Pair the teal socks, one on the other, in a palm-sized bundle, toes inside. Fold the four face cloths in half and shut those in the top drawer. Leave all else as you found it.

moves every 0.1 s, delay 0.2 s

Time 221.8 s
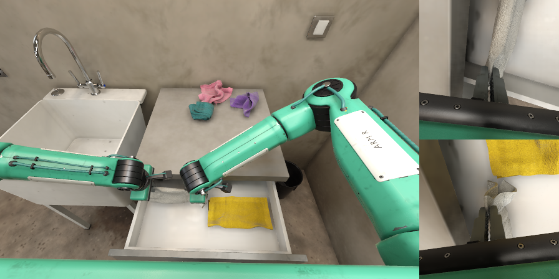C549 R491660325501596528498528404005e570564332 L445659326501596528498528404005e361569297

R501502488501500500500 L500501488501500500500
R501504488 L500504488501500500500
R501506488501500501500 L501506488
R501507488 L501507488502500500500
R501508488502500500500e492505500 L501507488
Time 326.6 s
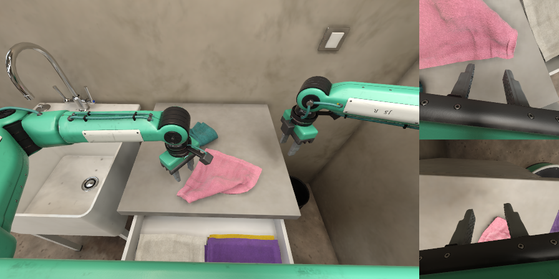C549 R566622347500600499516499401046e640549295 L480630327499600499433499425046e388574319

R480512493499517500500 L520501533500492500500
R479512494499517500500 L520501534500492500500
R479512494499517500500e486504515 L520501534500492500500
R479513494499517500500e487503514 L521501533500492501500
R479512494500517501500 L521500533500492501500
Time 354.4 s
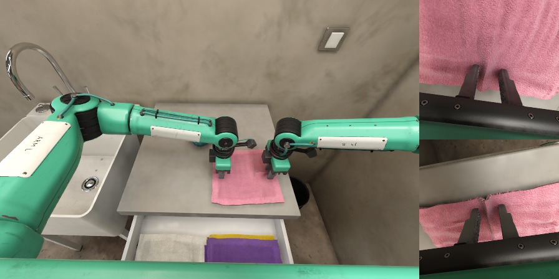C549 R555646337500600500499500400029e635560302 L510647337500600500499500400032e419573331

hold
hold
R499502499500500500497
hold
hold
hold
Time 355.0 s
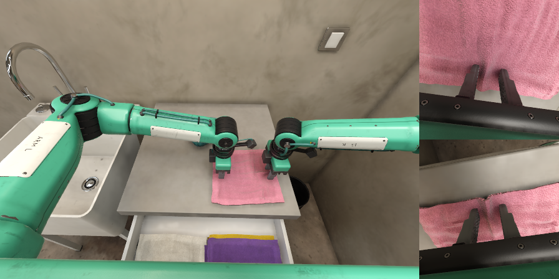C549 R556646337500600500499500400029e635560301 L510647337500600500499500400032e419573331

hold
hold
R500502499500500500503
hold
R499502499499500500497
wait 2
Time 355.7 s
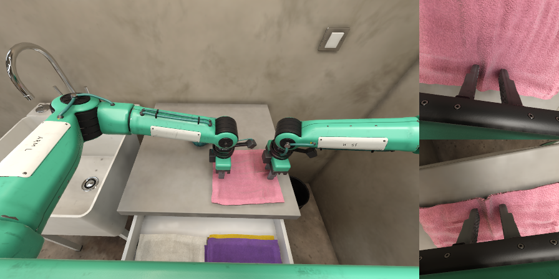C549 R556646337500600500499500400031e635560301 L510647337500600500499500400032e419573331

hold
R500502498500499500496 L498502499500500500493
hold
R500503498500500499500
hold
R500502499500500500494 L498502499500500500494
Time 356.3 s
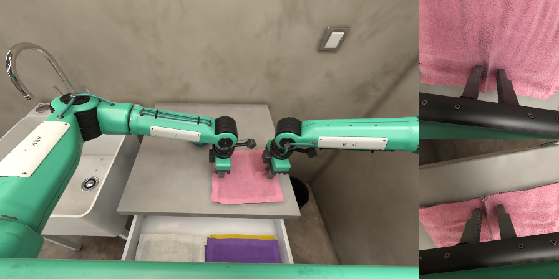C549 R556646337499600500500500400025e635560301 L510647337500600500499500400025e419573331

hold
R500503499500500500497
R500503499500500500493 L498502499500500500494
hold
hold
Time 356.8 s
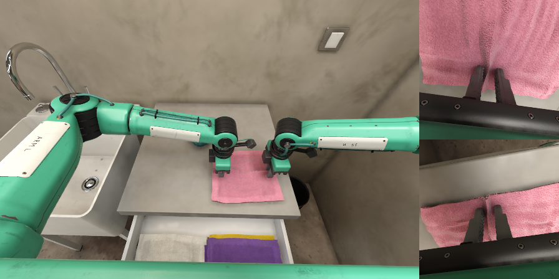C549 R556646337500600501499501400017e635560301 L510647338500600500499500400019e419573331

R501503498499500499495 L499502499499500500494
L498502499
R500503499500500500497 L498503499
Re498499502
hold
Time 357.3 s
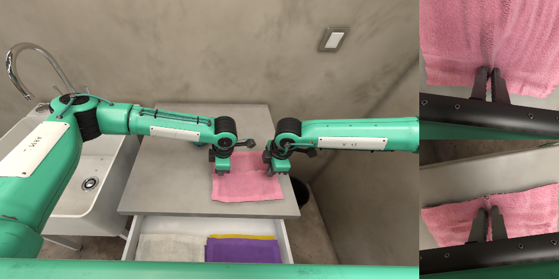C549 R556646337500600500499500400009e635560301 L510647338501600500499500400008e419573331

hold
R501503499
R501503498499500499490
hold
hold
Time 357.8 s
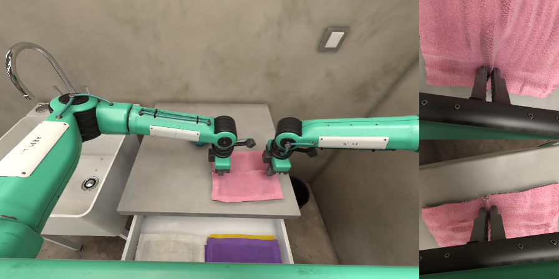C549 R556646337499600501500501400005e635559302 L510647338501600500499500400008e419573331

hold
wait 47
R500496498500501500500 L498495499
R500488498 L499487499
R500482499 L500481499500500500495
R499480498 L499479498
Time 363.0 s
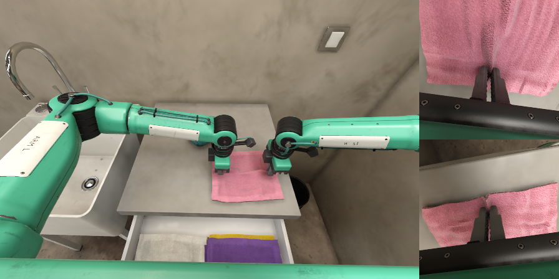C549 R556645337500600500499500400004e635558301 L509645337500600500499500400007e418573331

R499480498 L499479499
R499480499 L499479499
R499477499 L499477499
R499473498 L499473498
R499470498e502485497 L499471498
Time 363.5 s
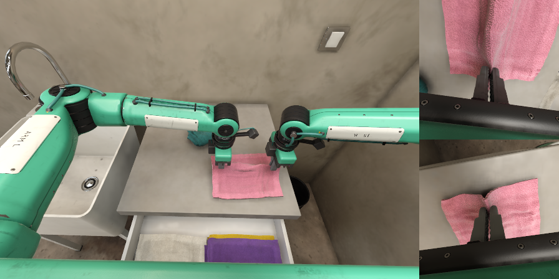C549 R556634336500600500499500400004e637554299 L510634337500600500499500400004e417567331

R499470498e499484499 L499470498
R499471498 L499471498
R496473497 L496473497
R481483496 L481483496
R465493494 L464493495e467494492
